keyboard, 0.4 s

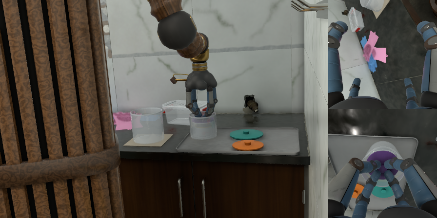R 126 361 1489, 0 100 0, 87 0 49, 18, tips 0 -18 179, 20 0 179, 0 20 179, -19 0 179. L -563 162 1561, 71 68 17, -9 32 -94, 195, tips 0 110 179, 110 0 179, 0 -110 179, -110 0 179. Base. Camera 456, -2 21 98, 100 8 0

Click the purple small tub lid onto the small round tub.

R> r3 z6 thumb 0 -6 1 index 7 0 1 middle 0 5 1 ring -7 0 1
